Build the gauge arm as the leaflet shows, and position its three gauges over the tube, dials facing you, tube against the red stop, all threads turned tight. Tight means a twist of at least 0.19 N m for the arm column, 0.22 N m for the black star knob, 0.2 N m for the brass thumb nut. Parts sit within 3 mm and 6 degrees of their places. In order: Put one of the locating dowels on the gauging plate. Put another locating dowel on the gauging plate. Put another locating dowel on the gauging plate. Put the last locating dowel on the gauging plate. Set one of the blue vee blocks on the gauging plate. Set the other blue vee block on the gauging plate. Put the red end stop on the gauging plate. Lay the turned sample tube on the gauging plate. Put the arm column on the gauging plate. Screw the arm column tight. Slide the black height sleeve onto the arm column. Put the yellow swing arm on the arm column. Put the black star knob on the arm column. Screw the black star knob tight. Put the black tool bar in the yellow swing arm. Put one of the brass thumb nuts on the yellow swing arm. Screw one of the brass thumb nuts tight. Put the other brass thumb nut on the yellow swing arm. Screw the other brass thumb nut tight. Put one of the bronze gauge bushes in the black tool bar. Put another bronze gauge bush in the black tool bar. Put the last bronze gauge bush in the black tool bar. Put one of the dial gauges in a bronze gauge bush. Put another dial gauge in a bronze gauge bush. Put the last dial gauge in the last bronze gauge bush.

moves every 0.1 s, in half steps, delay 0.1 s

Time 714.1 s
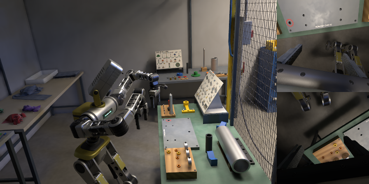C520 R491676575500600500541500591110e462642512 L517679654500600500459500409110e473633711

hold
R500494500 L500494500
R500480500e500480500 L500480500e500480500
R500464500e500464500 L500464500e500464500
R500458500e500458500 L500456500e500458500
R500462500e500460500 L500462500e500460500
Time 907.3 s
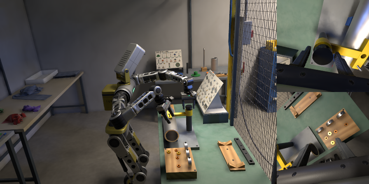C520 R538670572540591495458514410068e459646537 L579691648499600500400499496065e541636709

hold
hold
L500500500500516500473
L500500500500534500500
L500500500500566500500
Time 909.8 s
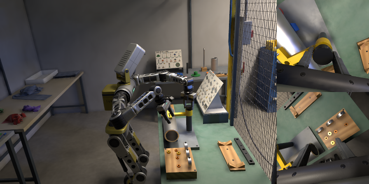C520 R538670572540591495458514410068e459646537 L579691648500600500567500425051e541641710

L500498500500608500500
L500498500500612500500
L499498502500614500500
L497498500500616500500
L497498500500610500500
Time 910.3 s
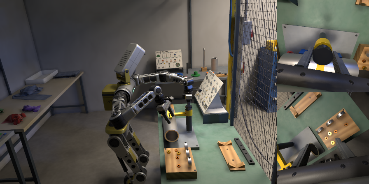C520 R538670572540591495458514410068e459646537 L579691648500600500484500401052e541641709

L499500502500572500500
hold
L500500500
hold
L500500500500506500514
hold
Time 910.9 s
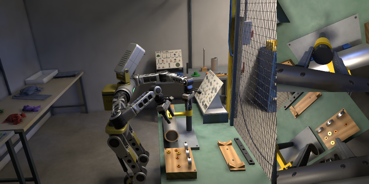C520 R538670572540591495458514410068e459646537 L579691648500600500439499421051e541641709

hold
hold
L500500500500494500500
L500500500500458500500
L500500500500420500500
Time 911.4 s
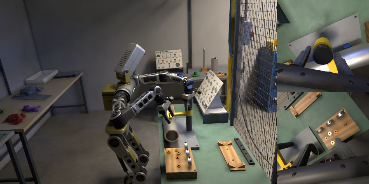C520 R538670572540591495458514410068e459646537 L579691648500600500438499421065e541641709

L500500500500404500500
L500500500500400500500
L500500500500400500500
L500500500500400500500
L500500500500400500500
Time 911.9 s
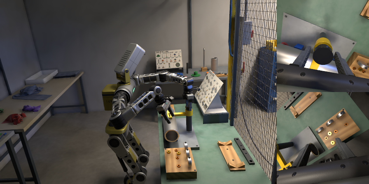C520 R538670572540591495458514410068e459646537 L579691648500600500519500402065e541641709

L500500500498398499500
L500500500498398499500
L502496501500406500500
L500482500500442500500
L499464502500480500500
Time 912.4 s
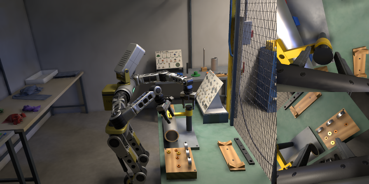C520 R538670572540591495458514410068e459646537 L579691648500600500586499450065e541640710

L499438507500492500500
L497420519500488500500
L492424548500480500500
L487442575500472500500e498464577
L485464589500468500500
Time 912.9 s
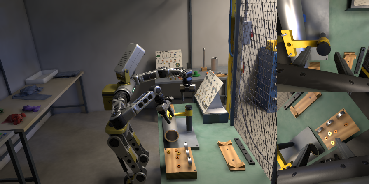C520 R538670572540591495458514410068e459646537 L579676651501600500596499471065e541632714

L485482587499464502491
L486492579500464503500
L487496572502464501500
L489496566500462500500
L491496560500462500500
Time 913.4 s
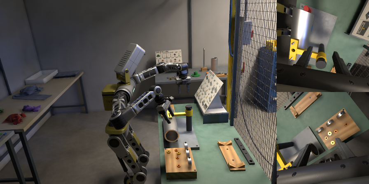C520 R538670572540591495458514410068e460646537 L575669674500600500600500503056e539629737

L491498558502464501500
L489498556502464501500
L491498555500464500500
L491498555500464500500
L491498555500464500500
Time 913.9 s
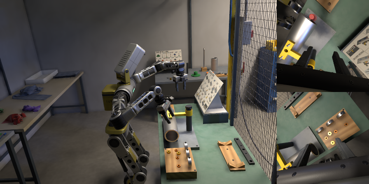C520 R538670572540591495458514410068e460646537 L572668691501600500591499541056e534629751

L491496555500464500500
L491496558500464503500
L488498561500464503500
L487498565500464500500
L488496571500464500500e462498549
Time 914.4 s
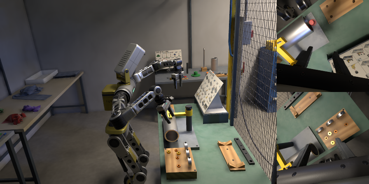C520 R538670572540591495458514410068e460646537 L569667707500600500572500570056e527630763

L486496582500462500500e456502552
L485494589500464500500
L483496595502468501500
L484496594502474501500
L488496573500482500500
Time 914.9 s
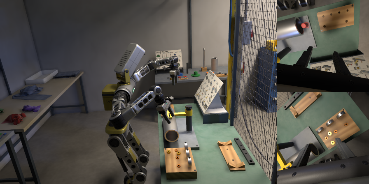C520 R538670572540591495458514410068e459646537 L565666730500600500545500590056e515633778

L492496548500488500500
L496498523
hold
hold
hold
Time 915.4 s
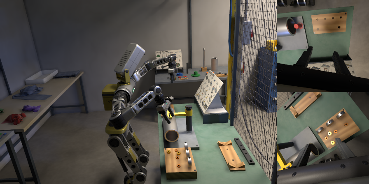C520 R538670572540591495458514410068e459646537 L563665742500600500535500594056e509635783

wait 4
B499500497
B498500488
B496500475
L500500497 B494500462
R497500497 B493500450
